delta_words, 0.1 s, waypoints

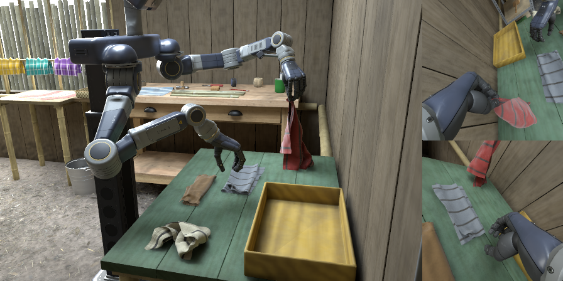R 49 467 1156, 3 100 4, 97 -4 26, 26, tips 15 26 124, 21 67 125, 4 67 125, -13 68 121, -28 70 109. L 307 279 1405, 9 100 4, -17 -3 98, 0, tips 16 -38 125, 21 -51 126, 4 -49 126, -12 -47 121, -28 -49 109. Base. Camera 580, -1 30 95, 100 2 0

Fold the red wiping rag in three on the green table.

R away 1 tipaway 0t500499500i500501500m500500499r500500500l501500501 L left 2 up 51 near 30 tipnear 2 cw 8 tipleft 8t503472487i498517493m501508496r500500500l500499500 B500500500
